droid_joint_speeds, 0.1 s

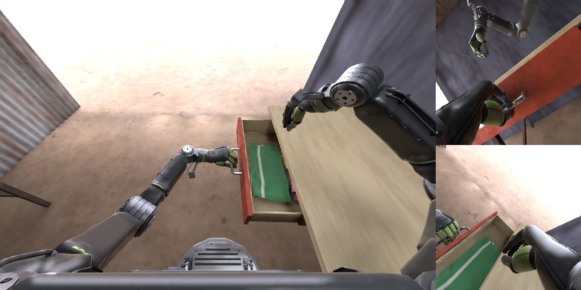R joints 66 58 -47 117 64 -87 39, 486 -248 939, -1 0 -100, 99 16 0, 2, tips 15 39 124, 21 55 126, 4 56 125, -13 56 121, -28 58 109. L joints 33 6 -32 57 106 -68 -94, 478 -78 701, -2 -72 -70, 1 70 -72, 0, tips 15 -42 124, 21 -51 125, 4 -49 123, -13 -48 121, -28 -56 109. Torso joints 313. Base. Head 0 49. Camera 101 -1 1279, 66 0 -75, 0 -100 0

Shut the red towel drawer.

[0.00, 0.00, 0.00, 0.00, 0.00, 0.00, 0.00, 0.98, 0.000, 0.000, 0.000, 0.000, 0.000, 0.000, 0.000, 0.000, 0.000, 0.000, 0.000, 0.000, 0.000, 0.000, 0.000, 0.08, -0.19, -0.09, -0.12, -0.13, 0.11, 0.06, 1.00, 0.000, 0.000, 0.000, 0.000, 0.000, 0.000, 0.000, 0.000, 0.000, 0.000, 0.000, 0.000, 0.000, 0.000, 0.000, 0.000, 0.000, 0.000, 0.00, 0.00, 0.00]
